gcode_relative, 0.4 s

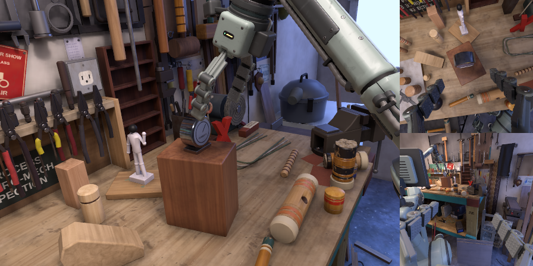R 305 -335 157, 39 92 -7, 89 -39 -22, 116. L 359 624 272, 29 30 -91, 72 -69 0, 103. Camera -138 701 419, 93 -8 -37, -11 -99 -8

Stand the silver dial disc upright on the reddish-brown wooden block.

T2 G91 G1 X-36.8 Y-38.4 Z12.0 A2.0 B-1.7 C0.0 S102.5
